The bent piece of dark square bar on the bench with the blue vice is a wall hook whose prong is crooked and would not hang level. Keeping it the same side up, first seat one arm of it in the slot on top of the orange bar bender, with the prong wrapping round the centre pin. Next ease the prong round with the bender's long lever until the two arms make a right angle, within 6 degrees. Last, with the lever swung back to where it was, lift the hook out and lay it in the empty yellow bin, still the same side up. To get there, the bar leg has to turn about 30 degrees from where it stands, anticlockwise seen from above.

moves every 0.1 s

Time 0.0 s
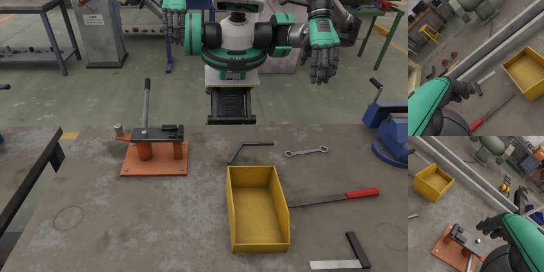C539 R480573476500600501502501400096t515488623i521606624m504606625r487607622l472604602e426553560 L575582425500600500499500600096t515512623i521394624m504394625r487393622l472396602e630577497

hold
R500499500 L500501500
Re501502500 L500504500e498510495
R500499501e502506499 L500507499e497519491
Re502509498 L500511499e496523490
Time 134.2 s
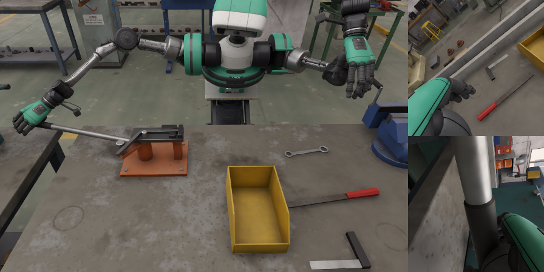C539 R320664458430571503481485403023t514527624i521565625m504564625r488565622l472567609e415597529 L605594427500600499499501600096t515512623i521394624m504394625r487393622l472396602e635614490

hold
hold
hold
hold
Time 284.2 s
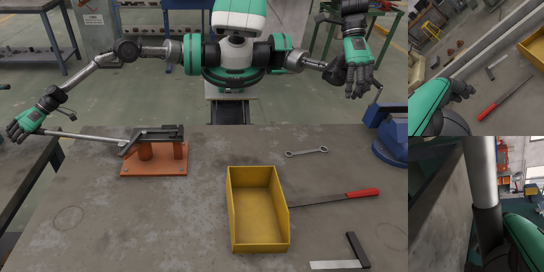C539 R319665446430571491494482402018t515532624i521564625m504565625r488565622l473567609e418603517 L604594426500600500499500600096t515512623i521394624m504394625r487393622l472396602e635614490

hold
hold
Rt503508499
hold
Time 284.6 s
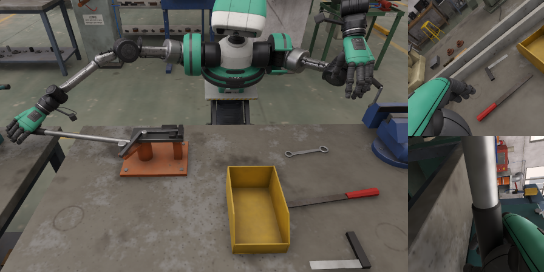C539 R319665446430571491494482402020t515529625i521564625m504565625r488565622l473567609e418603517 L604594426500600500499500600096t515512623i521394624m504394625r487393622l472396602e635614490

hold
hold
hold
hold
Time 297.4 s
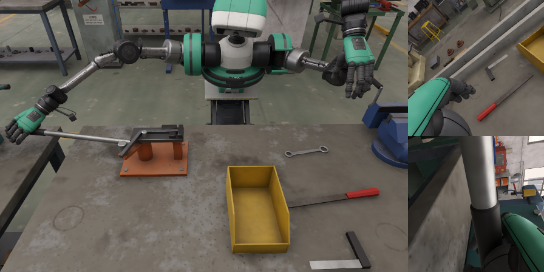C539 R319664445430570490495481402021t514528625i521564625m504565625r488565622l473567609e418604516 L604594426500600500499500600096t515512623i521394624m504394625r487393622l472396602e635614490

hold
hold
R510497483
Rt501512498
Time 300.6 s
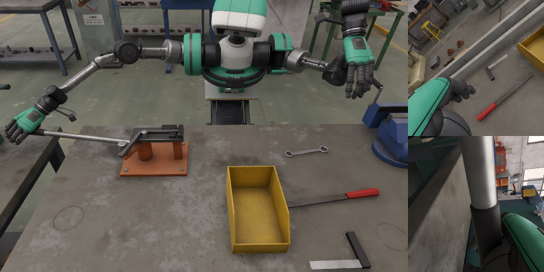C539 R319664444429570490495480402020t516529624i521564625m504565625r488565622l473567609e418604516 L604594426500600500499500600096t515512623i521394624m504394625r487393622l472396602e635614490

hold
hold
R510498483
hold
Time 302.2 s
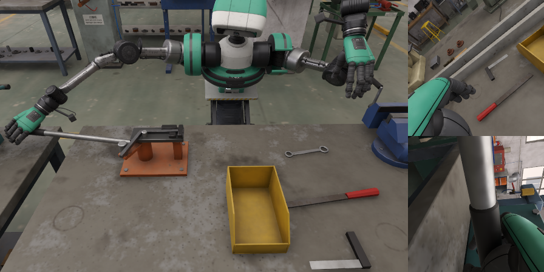C539 R319664444429570489494479402021t515529624i521564625m504565625r488565622l473567609e417605516 L604594427500600499499501600096t515512623i521394624m504394625r487393622l472396602e635614490

Rt500514498
R510498483
hold
hold
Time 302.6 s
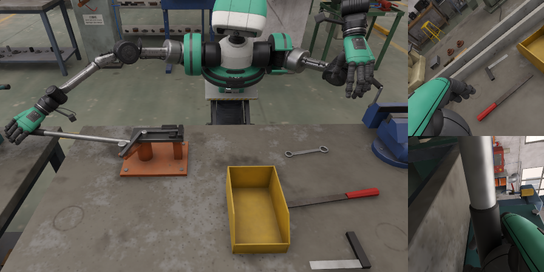C539 R319664444429570489495479402022t515528625i521564625m504565625r488565622l473567609e417605517 L604594427500600499499501600096t515512623i521394624m504394625r487393622l472396602e635614490

R510498483t500516497
hold
hold
Rt500516497
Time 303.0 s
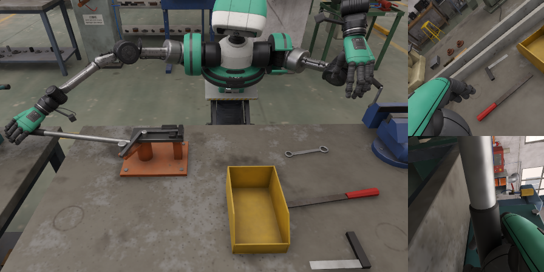C539 R319664444429570489495479402021t515528625i521564625m504565625r488565622l473567609e417605517 L604594427500600499499501600096t515512623i521394624m504394625r487393622l472396602e635614490

hold
hold
hold
hold
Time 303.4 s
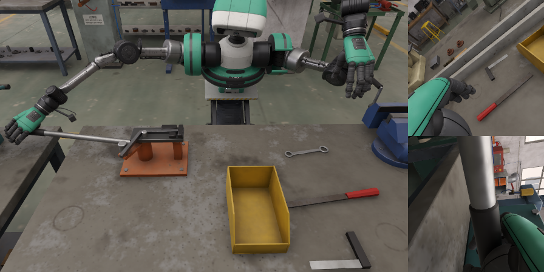C539 R319664444429570489495478402021t515528624i521564625m504565625r488565622l473567609e417605517 L604594427500600499499501600096t515512623i521394624m504394625r487393622l472396602e635614490

Rt501516497
hold
hold
Rt500516497
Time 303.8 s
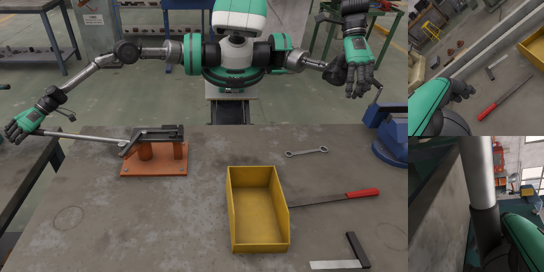C539 R319664444429570489495479402021t515529624i521564625m504565625r488565622l473567609e417605517 L604594427500600499499501600096t515512623i521394624m504394625r487393622l472396602e635614490

hold
R510498483
hold
Rt500517497
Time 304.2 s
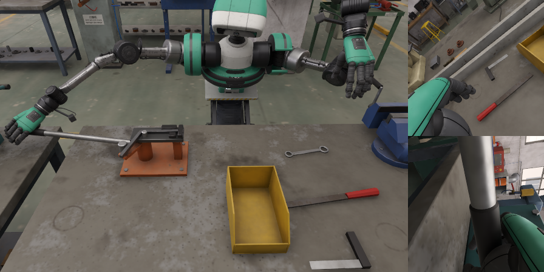C539 R319664444429570489495479402021t515529624i521564625m504565625r488565622l473567609e417605516 L604594427500600499499501600096t515512623i521394624m504394625r487393622l472396602e635614490

hold
hold
R510497482
hold
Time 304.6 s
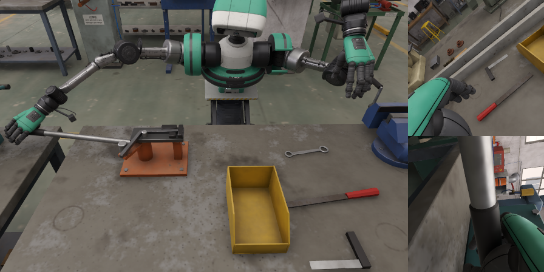C539 R319664444429570489495479402020t515529625i521564625m504565625r488565622l473567609e417605516 L604594427500600499499501600096t515512623i521394624m504394625r487393622l472396602e635614490

Rt500516496
hold
hold
Rt500515497
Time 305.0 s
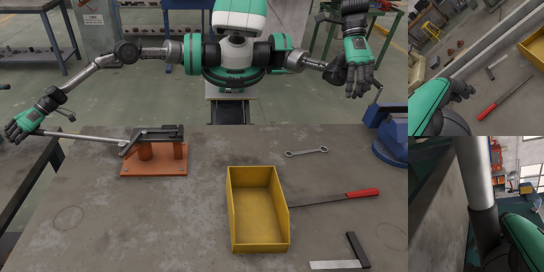C539 R319664444430571488493477403019t515530624i521564625m504565625r488565622l473567609e417605517 L604594427500600499499501600096t515512623i521394624m504394625r487393622l472396602e635614490

hold
R500503495501500500500t500514498i500501500r500501500l500501500
hold
Rt499513498
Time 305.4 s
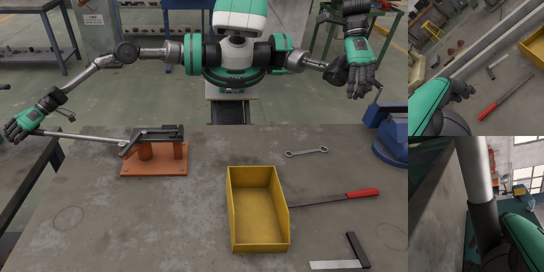C539 R318664444430569483496472404016t516533624i521565625m504565625r488566622l473567609e415607520 L605595426500600500498500600096t515512623i521394624m504394625r487393622l472396602e635614490

R505502492t499509498
R503501493t499508498
hold
R503501493506504501500t500505499
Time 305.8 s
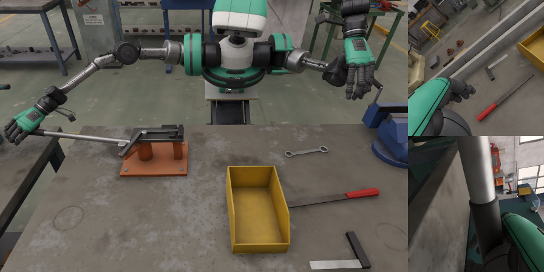C539 R318665444431571485494475403015t514535623i521565625m504565625r488566622l473568609e416606518 L604595426500600500499500600096t515512623i521394624m504394625r487393622l472396602e635614490

R503501491510505502500t500504499
R504500490509504502500t500503500r500499500
Rt500502500
Rt501502500
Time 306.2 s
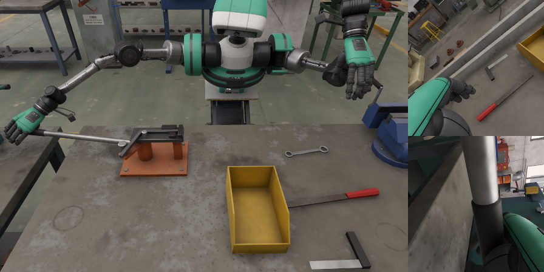C539 R318665445430571492493482402017t514533624i521565625m504565625r488565622l473568609e418605514 L604595426500600500499500600096t515512623i521394624m504394625r487393622l472396602e635614490

R504500491t501502500
Rt501502499
R504500491
Rt501502499
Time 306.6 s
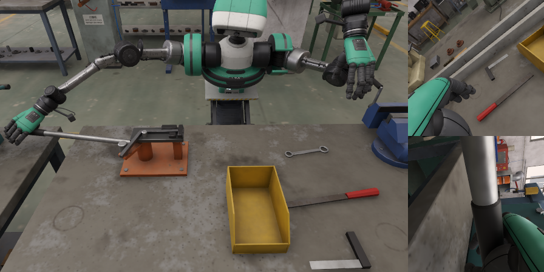C539 R318665445430571492493482402020t514530624i521565625m504565625r488565622l473568609e418605514 L605595426500600500499500600096t515512623i521394624m504394625r487393622l472396602e635614490

R504500491t502503500
Rt502503500
hold
Rt502504500
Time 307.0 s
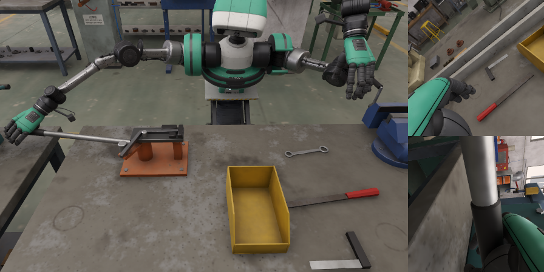C539 R318665445430571492493482402022t514528624i521565625m504565625r488565622l473568609e419605514 L604595426500600500499500600096t515512623i521394624m504394625r487393622l472396602e635614490

hold
Rt502505500
R505501491t503505500
hold
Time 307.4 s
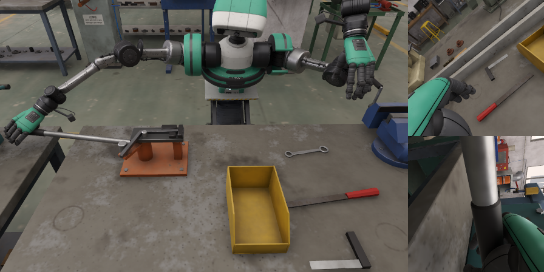C539 R318665445430571492493482402022t514528624i521565625m504565625r488565622l473568609e418605514 L604595426500600500499500600096t515512623i521394624m504394625r487393622l472396602e635614490

Rt503506500
hold
hold
hold
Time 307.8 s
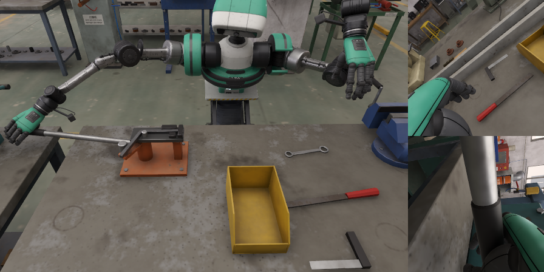C539 R318665445430571492493482402021t515529625i521565625m504565625r488565622l473568609e419605514 L604595426500600500499500600096t515512623i521394624m504394625r487393622l472396602e635614490

hold
hold
R505500490
hold
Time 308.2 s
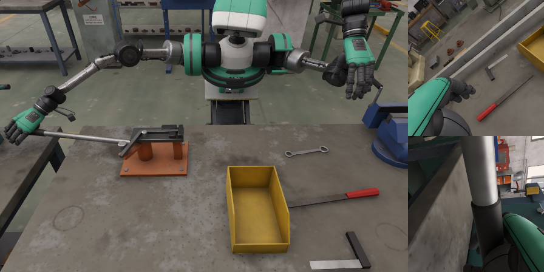C539 R318665445430571492493482402021t515529625i521565625m504565625r488565622l473568609e419605514 L604595426500600500499500600096t515512623i521394624m504394625r487393622l472396602e635614490

hold
Rt503505499
R505500490
hold
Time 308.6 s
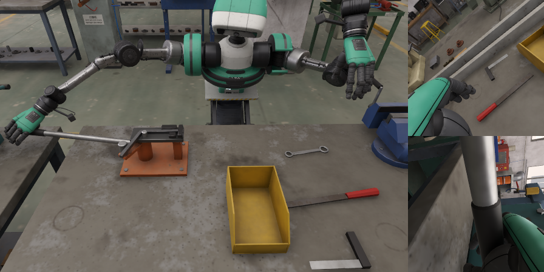C539 R319665445430571492493482402020t515529624i521565625m504565625r488565622l473568609e419605514 L604595426500600500499500600096t515512623i521394624m504394625r487393622l472396602e635614490

hold
hold
R505500490
hold
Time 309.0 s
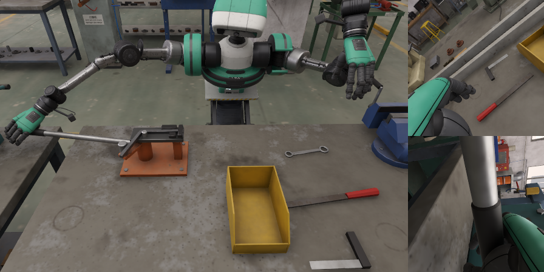C539 R319665445430571492493483402020t515530624i521565625m504565625r488565622l473568609e419605514 L604595426500600500499500600096t515512623i521394624m504394625r487393622l472396602e635614490

Rt502504500
hold
hold
hold
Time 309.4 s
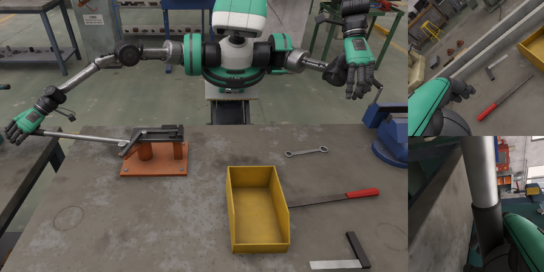C539 R319665445430571492493482402021t515529625i521565625m504565625r488565622l473568609e419605514 L604595426500600500499500600096t515512623i521394624m504394625r487393622l472396602e635614490

hold
hold
R505500490
hold
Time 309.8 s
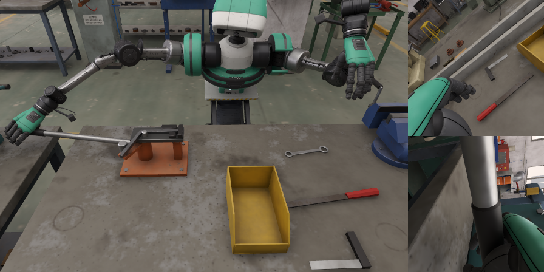C539 R319665445430571492493482402021t515529625i521565625m504565625r488565622l473568609e419604514 L604595426500600500499500600096t515512623i521394624m504394625r487393622l472396602e635614490

Rt502505499
hold
hold
R505501490
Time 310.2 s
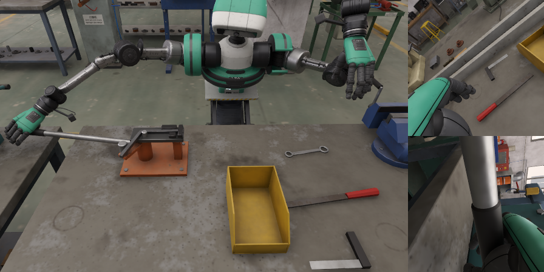C539 R319665445430571492493482402020t515529624i521565625m504565625r488565622l473568609e419604514 L604595426500600500499500600096t515512623i521394624m504394625r487393622l472396602e635614490

hold
R505500490502503501500t502504500
hold
hold
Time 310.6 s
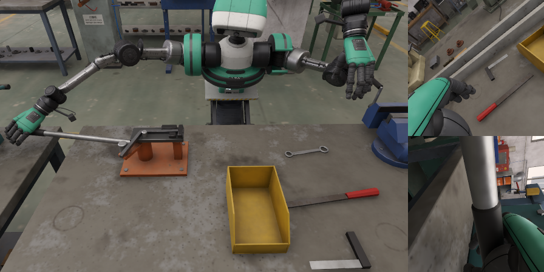C539 R319665444431571492494483402021t515529624i521565625m504565625r488565622l473568609e419604514 L604595426500600500499500600096t515512623i521394624m504394625r487393622l472396602e635614490

hold
hold
hold
hold
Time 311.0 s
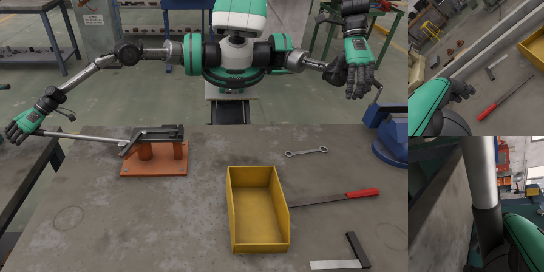C539 R319665444430571491494482402021t515528624i521565625m504565625r488565622l473568609e419604514 L604595426500600500499500600096t515512623i521394624m504394625r487393622l472396602e635614490

hold
hold
hold
R504501490502503501500
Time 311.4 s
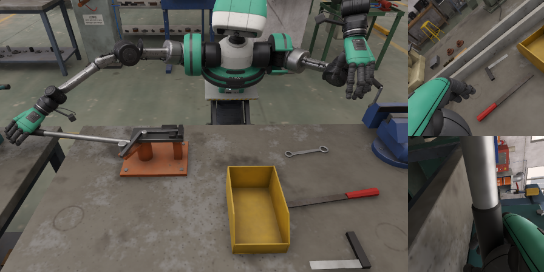C539 R319665444430571491494482402021t515528624i521565625m504565625r488565622l473568609e419604514 L604595426500600500499500600096t515512623i521394624m504394625r487393622l472396602e635614490

hold
hold
Rt503506500
hold
